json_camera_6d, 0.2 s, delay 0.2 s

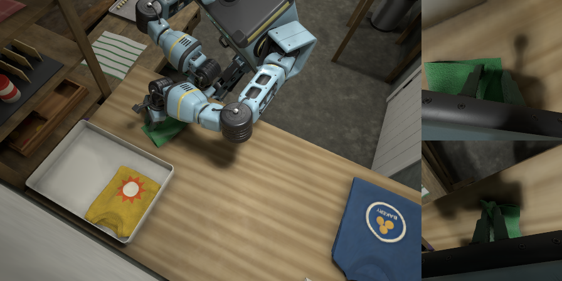R -68 -184 1170, -28 28 92, 74 67 2, 8. L -249 -63 1113, -38 57 73, -42 -81 41, 36. Base. Camera 991, 4 -46 -89
{"right": {"position": [-0.068, -0.184, 1.170], "rotation": [0.612, -0.681, 0.401, 0.738, 0.674, 0.019], "gripper": 0.008}, "left": {"position": [-0.249, -0.063, 1.113], "rotation": [-0.825, 0.149, -0.545, -0.418, -0.810, 0.412], "gripper": 0.036}, "base": [0.000, 0.000, 0.000]}

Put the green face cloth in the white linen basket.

{"right": {"position": [-0.068, -0.184, 1.170], "rotation": [0.613, -0.681, 0.400, 0.737, 0.675, 0.019], "gripper": 0.005}, "left": {"position": [-0.248, -0.061, 1.107], "rotation": [-0.826, 0.150, -0.543, -0.418, -0.810, 0.412], "gripper": 0.037}, "base": [0.000, 0.000, 0.000]}
